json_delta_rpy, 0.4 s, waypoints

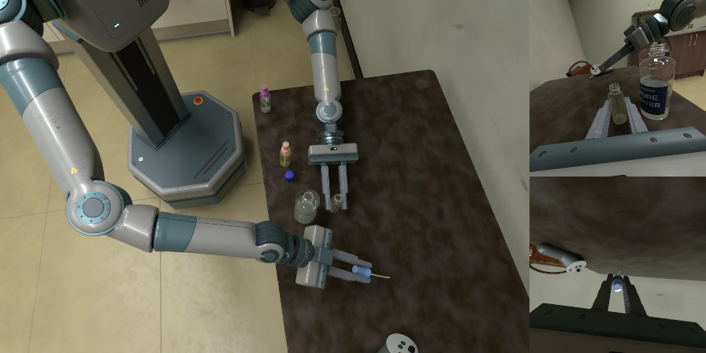R 936 -151 85, 80 38 -47, -42 91 1, 23. L 791 -35 37, 61 -75 -26, -77 -63 0, 32. Camera 834 -349 903, -27 28 -92, 79 61 -4

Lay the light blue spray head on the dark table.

{"right": {"position": {"x": 11.9, "y": -11.0, "z": -42.5}, "rotation": {"roll": 0.7, "pitch": -2.1, "yaw": 0.1}, "grip": 0.17}, "left": {"position": {"x": -0.1, "y": 0.2, "z": 0.1}, "rotation": {"roll": -0.1, "pitch": 0.0, "yaw": 0.0}, "grip": 0.18}}
